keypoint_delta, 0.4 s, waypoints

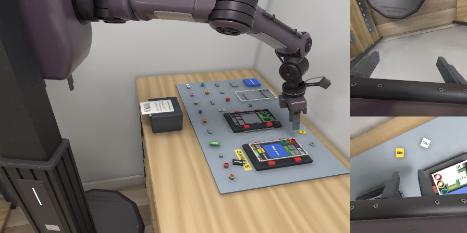R 425 524 681, 29 96 -4, -12 0 -99, 34. L -481 538 916, 0 100 0, -100 0 9, 110. Base. Camera 588, 1 60 80, 100 -2 0

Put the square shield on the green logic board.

R526513425488485557557486571 L500500500500500501500500501 B500500500
